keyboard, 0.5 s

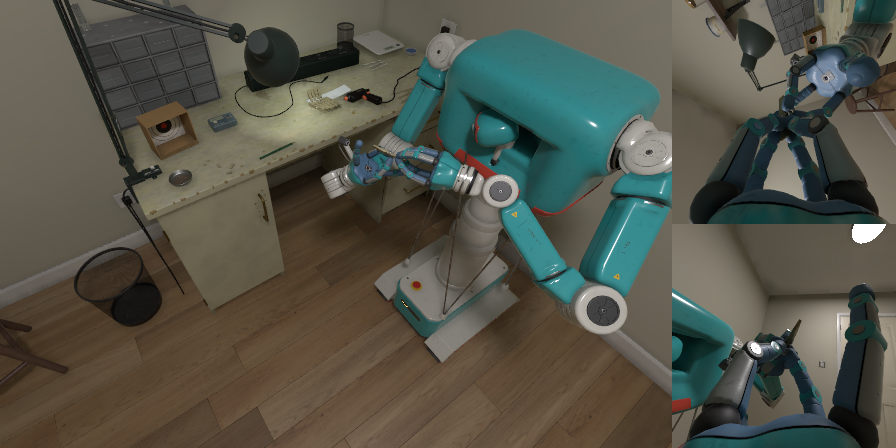R 123 529 636, 56 -74 -38, -14 37 -92, 0, tips 0 -6 123, 84 0 118, 0 8 123, -84 0 117. L 148 515 618, -89 -3 45, 16 91 39, 3, tips 0 8 122, 5 0 122, 0 -9 123, -5 0 123. Camera 1540, 0 77 64, 100 -1 0

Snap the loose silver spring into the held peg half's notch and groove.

R> d3 w3 i7 e25 j11 thumb 0 5 -4 index -3 0 2 middle 0 -8 -7 ring 5 0 3 L> x3 thumb 0 -6 -8 index -6 1 -11 middle 1 4 -11 ring 5 1 -11
